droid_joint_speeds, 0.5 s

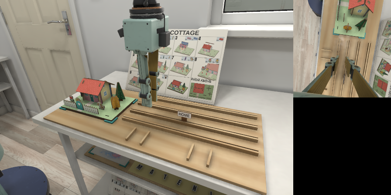R joints 65 42 99 1 41 -156, 362 -717 105, 0 3 -100, 100 0 0, 28. Torso joints 18. Base. Camera -94 -961 382, 77 43 -47, 46 -89 -6

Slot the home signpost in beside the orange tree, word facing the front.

[0.04, 0.24, -0.51, 0.00, 0.27, -0.04, 0.84, 0.000, 0.000, 0.000, 0.000]
